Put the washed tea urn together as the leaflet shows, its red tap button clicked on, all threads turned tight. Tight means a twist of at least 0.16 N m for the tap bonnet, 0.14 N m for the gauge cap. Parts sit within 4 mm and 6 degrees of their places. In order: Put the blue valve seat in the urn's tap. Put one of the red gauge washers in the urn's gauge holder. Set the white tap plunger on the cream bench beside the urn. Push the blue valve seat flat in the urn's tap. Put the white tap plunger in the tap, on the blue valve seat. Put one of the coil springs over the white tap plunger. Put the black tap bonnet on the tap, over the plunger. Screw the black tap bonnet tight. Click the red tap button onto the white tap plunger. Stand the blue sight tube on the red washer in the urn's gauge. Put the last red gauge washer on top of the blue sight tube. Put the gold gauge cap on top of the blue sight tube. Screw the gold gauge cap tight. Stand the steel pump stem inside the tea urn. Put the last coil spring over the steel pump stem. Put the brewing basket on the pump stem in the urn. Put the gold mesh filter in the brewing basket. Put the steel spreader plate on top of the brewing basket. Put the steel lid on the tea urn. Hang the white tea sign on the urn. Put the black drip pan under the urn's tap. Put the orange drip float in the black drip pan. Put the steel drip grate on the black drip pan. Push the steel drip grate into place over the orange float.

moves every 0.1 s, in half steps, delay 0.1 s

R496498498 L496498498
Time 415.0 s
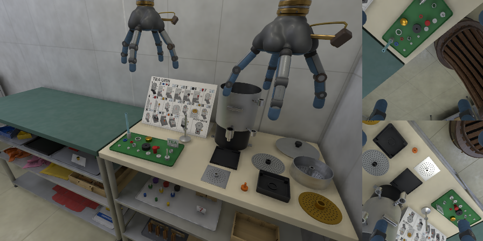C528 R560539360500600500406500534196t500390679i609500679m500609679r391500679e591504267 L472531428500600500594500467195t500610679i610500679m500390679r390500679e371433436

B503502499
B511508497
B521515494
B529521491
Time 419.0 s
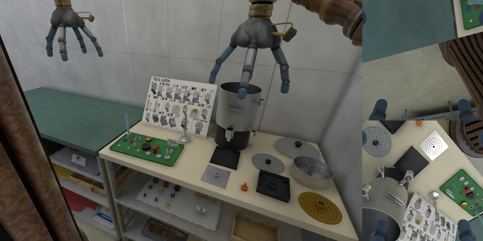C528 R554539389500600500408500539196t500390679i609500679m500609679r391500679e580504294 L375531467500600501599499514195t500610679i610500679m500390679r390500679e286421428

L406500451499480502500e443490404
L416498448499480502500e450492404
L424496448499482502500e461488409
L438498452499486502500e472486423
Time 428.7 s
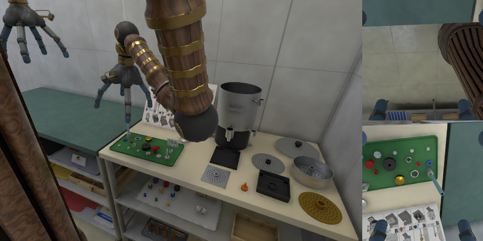C528 R445579428485598508466487593196t500390679i609500679m500609679r391500679e514551347 L349531451500600501594500533195t500610679i610500679m500390679r390500679e272417396

R527528479496498489500e530490502
R528526480495498491500e525492502
R527524479495500491500e523492501
R527522479495500491500e522492501
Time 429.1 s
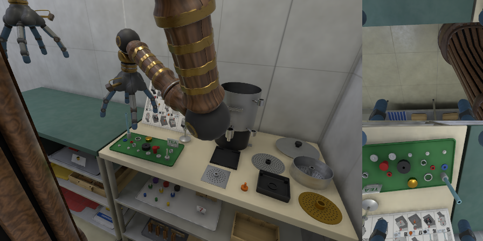C528 R451585424492600505464492593196t500390679i609500679m500609679r391500679e521550346 L349531451500600501594500533195t500610679i610500679m500390679r390500679e272417395

R524520480494500493500e517494501
R521518483494500493500e515494500
R520516485496498494500e513494501
R517514486498498495500e512496498
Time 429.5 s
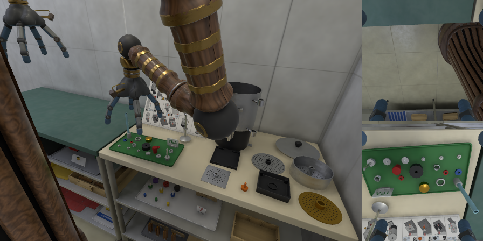C528 R455589421497600502463497593196t500390679i609500679m500609679r391500679e525548345 L349531451500600501594500533195t500610679i610500679m500390679r390500679e272417396

R513512486497500497500e507498499
R512508488497500497500
R508506491
R505504493
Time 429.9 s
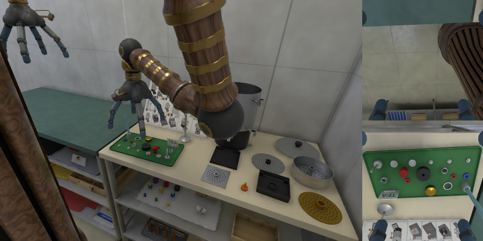C528 R458592419499600500463499593196t500390679i609500679m500609679r391500679e527548344 L349531451500600501594500533195t500610679i610500679m500390679r390500679e272417396

R504500495
hold
hold
hold
Re509494515
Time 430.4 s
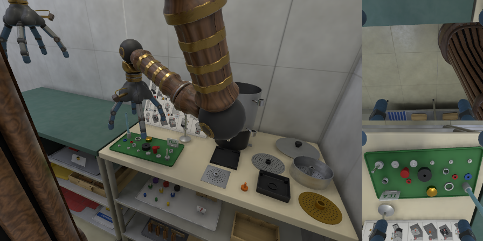C528 R458592418500600500463500593196t500390679i609500679m500609679r391500679e527548344 L349531451500600501594500533195t500610679i610500679m500390679r390500679e272417396

Re527482529
Re539472536
R502500496500500500500e548462545
Re542462544
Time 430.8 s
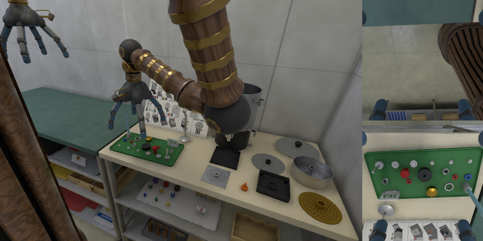C528 R458592418500600500463500593196t500390679i609500679m500609679r391500679e535542350 L349531451500600501594500533195t500610679i610500679m500390679r390500679e272417395

Re538462543
Re536460542
Re535460541
Re532458542
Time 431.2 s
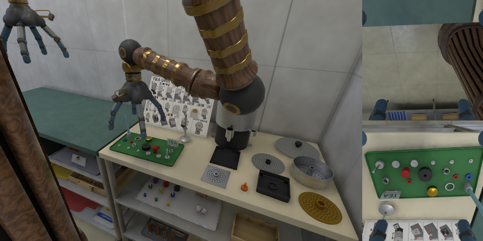C528 R458592418500600500463500593196t500390679i609500679m500609679r391500679e544534359 L349531451500600501594500533195t500610679i610500679m500390679r390500679e272417395

Re531456544
Re529452545
Re524452545
R501498498e522450544
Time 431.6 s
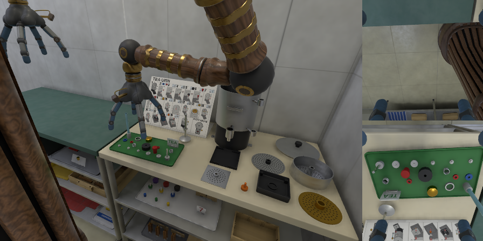C528 R458592418500600500463500593196t500390679i609500679m500609679r391500679e550523369 L349531451500600501594500533195t500610679i610500679m500390679r390500679e272417395

Re520450545
Re517448547
Re515446546
Re512444544
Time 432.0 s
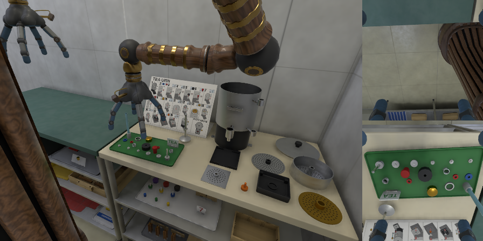C528 R458592418500600500463500593196t500390679i609500679m500609679r391500679e554512379 L349531451500600501594500533195t500610679i610500679m500390679r390500679e272417395

Re507444544
Re504444545
Re503442545
Re500452535
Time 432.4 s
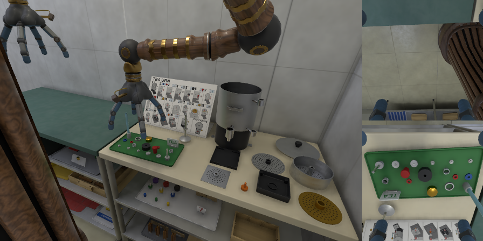C528 R458592418500600500463500593196t500390679i609500679m500609679r391500679e556499389 L349531451500600501594500533195t500610679i610500679m500390679r390500679e272417395

R502498496
hold
hold
hold
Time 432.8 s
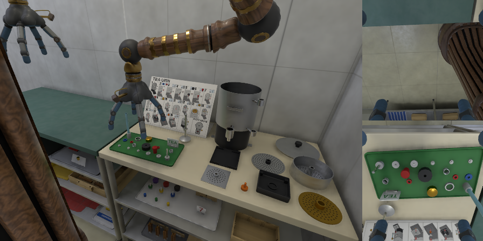C528 R458592418500600500463500593196t500390679i609500679m500609679r391500679e556496391 L349531451500600501594500533195t500610679i610500679m500390679r390500679e272417395

hold
hold
L501500498
L502504496
Re499502506 L502506496e503510508
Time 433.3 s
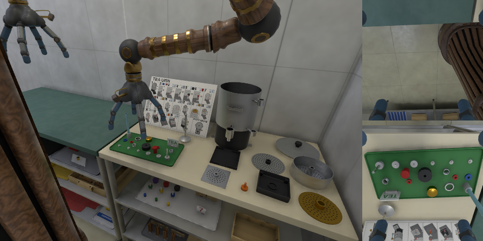C528 R458592418500600500463500593196t500390679i609500679m500609679r391500679e556496390 L349531451500600501594500533195t500610679i610500679m500390679r390500679e272417395

Re501504507 L502510496e502514505
R501496498e502508505 L502514496e502518505
Re502510505 L502516496e502520505
Re502514505 L502520496e502524505
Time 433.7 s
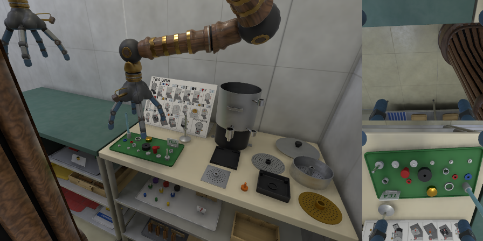C528 R458592419500600500463500593196t500390679i609500679m500609679r391500679e556498391 L349535451500600501594500533195t500610679i610500679m500390679r390500679e272421396

Re502514505 L502524496e502528505
R502498496e502514505 L500526496e500532504
Re501516507 L499528497e500534504
Re503520508 L501532498e501536507
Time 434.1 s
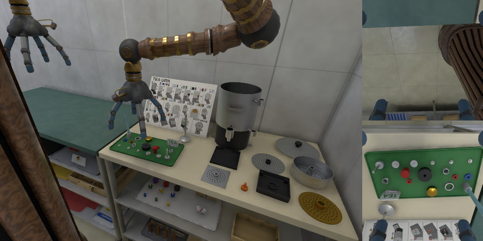C528 R458592418500600500463500593196t500390679i609500679m500609679r391500679e557501392 L349541451500600501594500533195t500610679i610500679m500390679r390500679e272427395

Re503522508 L502534496e501538507
Re503520508 L502536496e501540507
Re503520508 L502538496e501542507
Re503520508 L502538496e501544507
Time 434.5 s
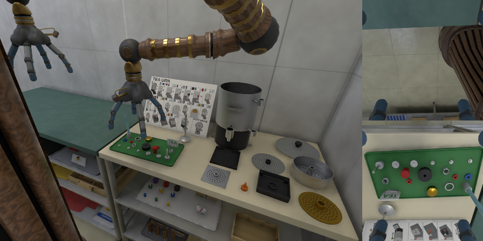C528 R458592418500600500463500593196t500390679i609500679m500609679r391500679e559506393 L349550451500600501594500533195t500610679i610500679m500390679r390500679e272435396

Re501520507 L502540496e501544507
Re501520507 L502542496e501544509
Re501518509 L502536496e501540507
Re501520509 L501534498e502540505
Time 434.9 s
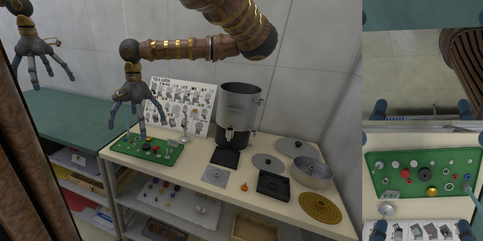C528 R458592418500600500463500593196t500390679i609500679m500609679r391500679e559510395 L349559451500600501594500533195t500610679i610500679m500390679r390500679e272444396

Re501522509 L501536498e502542505
Re501522509 L502538496e502542505
Re501520509 L502538496e502544505
Re501522509 L502540496e499546506
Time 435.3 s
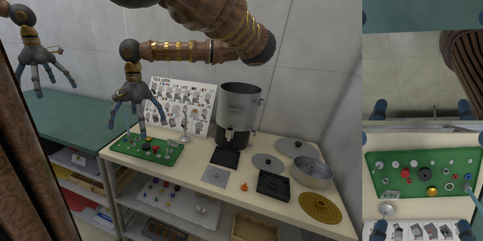C528 R458592418500600500463500593196t500390679i609500679m500609679r391500679e560515396 L349568451500600501594500533195t500610679i610500679m500390679r390500679e272453396

Re499520506 L502538496e501542507
Re499518506 L501532498e502536505
Re499518508 L501532498e502536505
Re499520508 L502534496e500540504
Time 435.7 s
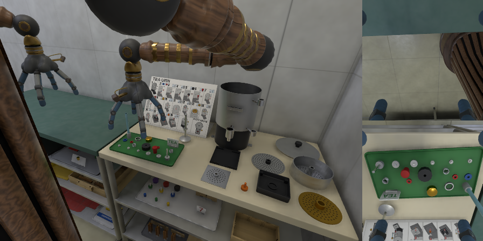C528 R458592418500600500463500593196t500390679i609500679m500609679r391500679e560519397 L349576451500600501594500533195t500610679i610500679m500390679r390500679e272462396

Re499518508 L502534496e500540504
Re499518508 L500530496e501536503
Re499518506 L500528496e503534503
R501500498e499516506 L501526498e503532503
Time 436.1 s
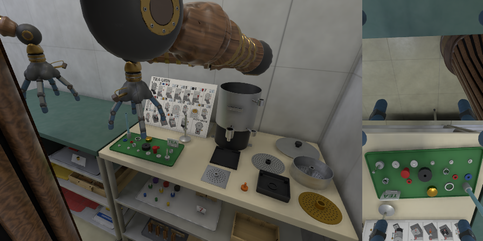C528 R458591418500600500463500593196t500390679i609500679m500609679r391500679e561523398 L349584451500600501594500533195t500610679i610500679m500390679r390500679e272469396

Re499514506 L501522498e503530503
Re498512506 L501520498e502526505
R502500496e498510504 L502516496e502520505
R502502496e498508504 L502514496e502518505
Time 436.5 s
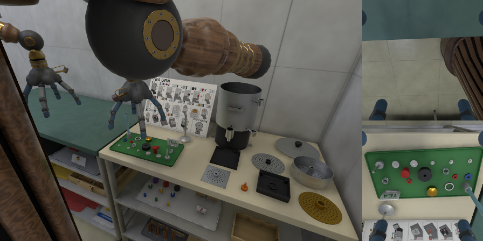C528 R458591418500600500463500593196t500390679i609500679m500609679r391500679e561526399 L349589451500600501594500533195t500610679i610500679m500390679r390500679e272475396

Re498506504 L502510496e502514505
L501506498e502510505
Le500506504
hold
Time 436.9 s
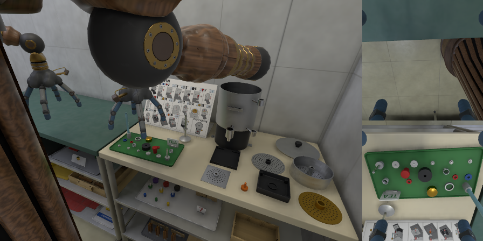C528 R458592418500600500463500593196t500390679i609500679m500609679r391500679e561526400 L349590451500600501594500533195t500610679i610500679m500390679r390500679e272476395

hold
hold
R479512498497494501500
R456526496494486504500
R434536496493480506500
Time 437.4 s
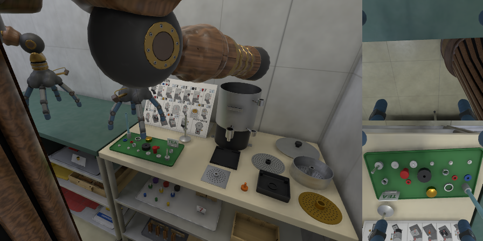C528 R455594418499600499460501592196t500390679i609500679m500609679r391500679e557529402 L349590451500600501594500533195t500610679i610500679m500390679r390500679e272476395

R419544496492476508500
R413548495493474510500e435536535
R413548495493472512500
R413548495493472512500
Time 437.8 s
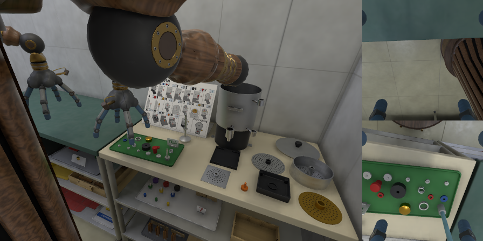C528 R437604418494599491443504582196t500390679i609500679m500609679r391500679e542537410 L349590451500600501594500533195t500610679i610500679m500390679r390500679e272476396

R413548495493474512500 L502498496
R413548495494474513500e433538519
R419546496496476514500e437534514
R435536494497482512500e450528509
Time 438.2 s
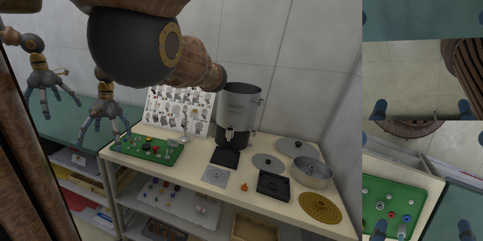C528 R417615417489598483427503568196t500390679i609500679m500609679r391500679e527545415 L349590451500600501594500533195t500610679i610500679m500390679r390500679e272476396

R454524495499488508500 L502498496
R477512497499492506500
hold
hold
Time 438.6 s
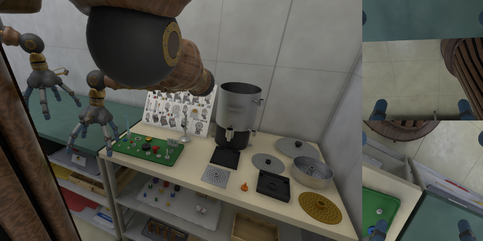C528 R408620416485597480421501561196t500390679i609500679m500609679r391500679e522548416 L349590451500600501594500533195t500610679i610500679m500390679r390500679e272476396

hold
R501498498
hold
R501498498
hold
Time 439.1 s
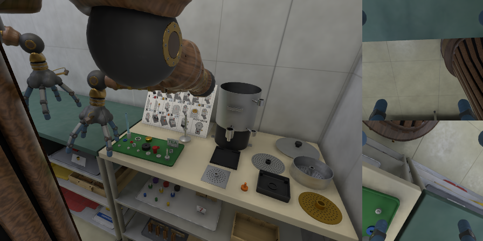C528 R408619417485597481421500562196t500390679i609500679m500609679r391500679e522548416 L349590451500600501594500533195t500610679i610500679m500390679r390500679e272476395

hold
R501498498i502500499r498500499
Ri512500495r488500495
Ri521500490r479500490
Ri529500483r471500483
Ri521500487r479500487
